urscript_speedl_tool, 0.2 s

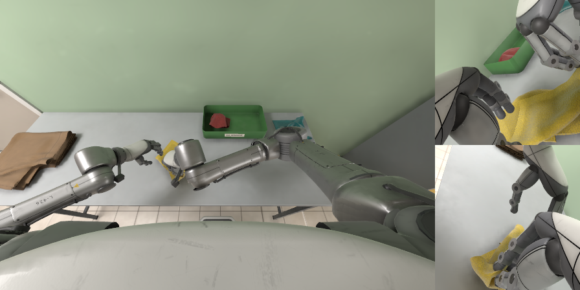R -166 586 238, 7 100 -4, -86 9 50, 0, tips 17 39 135, 27 54 136, 7 57 136, -11 51 132. L -287 594 310, 13 98 15, -62 20 -76, 42, tips 14 -22 134, 24 -80 135, 6 -80 135, -12 -80 132. Base. Head 0 57. Camera 1494, 0 84 54, 100 0 0

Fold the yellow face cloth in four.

speedl(in_tool([0.000, 0.000, 0.000, 0.00, 0.00, 0.00]), a=5) # right
rq_move(255) # right
set_thumb([0.000, 0.000, 0.000]) # right
set_index([0.000, 0.000, 0.000]) # right
set_middle([0.000, 0.000, 0.000]) # right
set_ring([0.000, 0.000, 0.000]) # right
speedl(in_tool([0.071, -0.008, 0.072, 0.49, -0.04, -0.10]), a=5) # left
rq_move(152) # left
set_thumb([0.000, 0.000, 0.000]) # left
set_index([0.000, 0.000, 0.000]) # left
set_middle([0.000, 0.000, 0.000]) # left
set_ring([0.000, 0.000, 0.000]) # left
set_base([0.000, 0.000, 0.00])
set_head([0.00, 0.00])
